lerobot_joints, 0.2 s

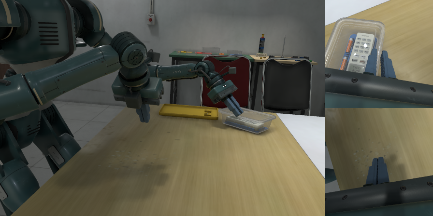R joints 50 40 -44 103 -94 88 -43, 457 -120 892, -1 53 -85, 100 3 0, 0. L joints 38 33 -25 76 -136 56 -18, 663 299 820, 70 -19 -69, -42 -89 -19, 10. Torso joints 340. Base. Camera 727 -808 1123, -30 92 -27, 95 32 4
{"right_j1.pos": 49.9, "right_j2.pos": 40.0, "right_j3.pos": -44.0, "right_j4.pos": 102.6, "right_j5.pos": -94.5, "right_j6.pos": 88.2, "right_j7.pos": -42.9, "right_grip.pos": 0, "left_j1.pos": 37.8, "left_j2.pos": 33.1, "left_j3.pos": -25.1, "left_j4.pos": 76.4, "left_j5.pos": -136.4, "left_j6.pos": 55.9, "left_j7.pos": -17.5, "left_grip.pos": 9, "t1.pos": 340.3, "forward.pos": 0.0, "left.pos": 0.0, "turn_left.pos": 0.0}

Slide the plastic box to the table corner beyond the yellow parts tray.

{"right_j1.pos": 49.9, "right_j2.pos": 40.0, "right_j3.pos": -43.9, "right_j4.pos": 102.6, "right_j5.pos": -94.5, "right_j6.pos": 88.2, "right_j7.pos": -42.9, "right_grip.pos": 5, "left_j1.pos": 40.4, "left_j2.pos": 31.8, "left_j3.pos": -24.6, "left_j4.pos": 71.1, "left_j5.pos": -142.1, "left_j6.pos": 54.8, "left_j7.pos": -12.1, "left_grip.pos": 7, "t1.pos": 340.4, "forward.pos": 0.0, "left.pos": -0.1, "turn_left.pos": 0.0}
